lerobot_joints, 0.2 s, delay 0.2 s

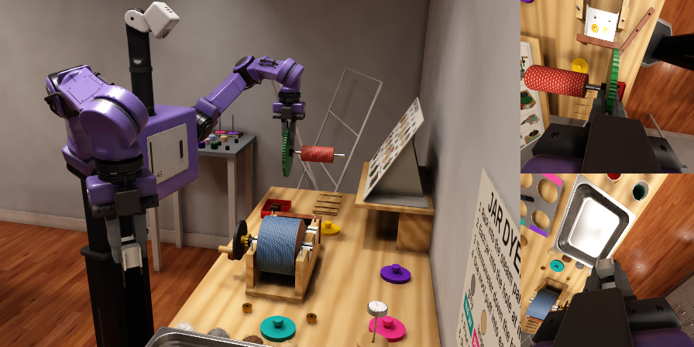R joints 155 30 -24 58 19 -104 38, 474 -595 348, 0 0 -100, -63 -77 -1, 26. L joints 155 54 48 113 -17 -111 3, 418 241 319, 0 0 -100, -98 -18 0, 12. Torso joints 784. Base. Camera 933 -1104 695, -39 86 -32, 91 41 0
{"right_j1.pos": 154.9, "right_j2.pos": 29.6, "right_j3.pos": -24.2, "right_j4.pos": 57.9, "right_j5.pos": 19.5, "right_j6.pos": -104.1, "right_j7.pos": 37.5, "right_grip.pos": 28, "left_j1.pos": 155.1, "left_j2.pos": 53.8, "left_j3.pos": 47.8, "left_j4.pos": 113.4, "left_j5.pos": -17.4, "left_j6.pos": -111.2, "left_j7.pos": 2.6, "left_grip.pos": 13, "t1.pos": 784.0, "forward.pos": 0.0, "left.pos": 0.0, "turn_left.pos": 0.0}

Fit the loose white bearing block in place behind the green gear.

{"right_j1.pos": 154.8, "right_j2.pos": 29.4, "right_j3.pos": -24.1, "right_j4.pos": 58.1, "right_j5.pos": 19.5, "right_j6.pos": -104.0, "right_j7.pos": 37.6, "right_grip.pos": 0, "left_j1.pos": 155.7, "left_j2.pos": 54.2, "left_j3.pos": 47.7, "left_j4.pos": 113.8, "left_j5.pos": -17.7, "left_j6.pos": -111.3, "left_j7.pos": 2.8, "left_grip.pos": 0, "t1.pos": 784.2, "forward.pos": 3.1, "left.pos": 0.0, "turn_left.pos": -1.6}
